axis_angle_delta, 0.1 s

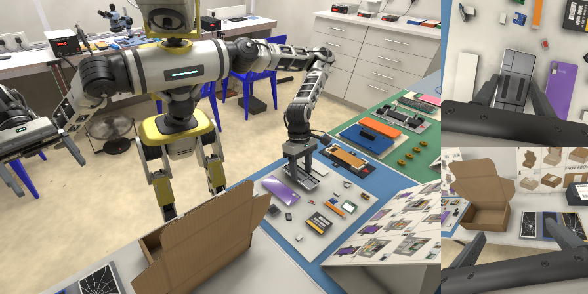R 288 -358 250, 78 36 -52, 45 -89 5, 110. L 348 303 36, 31 5 -95, 16 -99 0, 57. Base. Camera 766 -195 609, -71 33 -62, 42 91 0

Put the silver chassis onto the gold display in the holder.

right position: 0.0 0.0 0.0
left position: -0.1 2.3 2.2; gripper: 5.1
base: 0.0 0.0 0.0
